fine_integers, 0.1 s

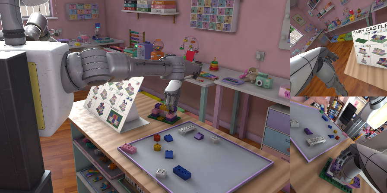R 590 -509 72, 0 0 -100, -86 50 0, 25, tips 15 29 134, 25 70 135, 7 70 135, -11 47 60. L 552 107 315, 0 0 -100, -100 0 0, 104, tips 9 10 133, 25 -112 135, 6 -113 135, -11 -113 131. Base. Camera -726 -490 634, 93 10 -36, 10 -99 0
58997,-50866,7158,15633,-27243,-65,2498,1503,2901,13403,2507,7000,13537,747,7039,13481,-1067,4693,6027,55220,10687,31501,22213,-22206,-43,10370,877,993,13309,2488,-11240,13487,650,-11262,13530,-1132,-11319,13131,0,0,0

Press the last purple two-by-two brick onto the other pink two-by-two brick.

58988,-50904,6918,15641,-27243,-66,1040,1853,7201,11503,2214,4699,12638,572,5092,12544,-1066,4630,6037,55220,10685,31501,22209,-22203,-52,10370,877,993,13309,2488,-11240,13487,650,-11262,13530,-1132,-11319,13131,-2,5,2
